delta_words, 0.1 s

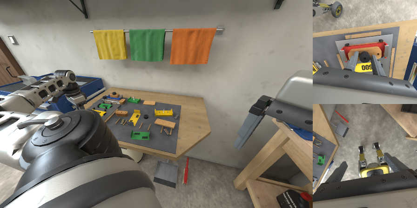R 181 152 68, 0 100 0, 56 0 -83, 110. L -415 359 468, -1 100 0, -82 -1 57, 38. Base. Head 56 32. Camera 433, 0 54 84, 100 0 0

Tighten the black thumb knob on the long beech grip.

R right 0 L right 0 tipaway 0 B500500500
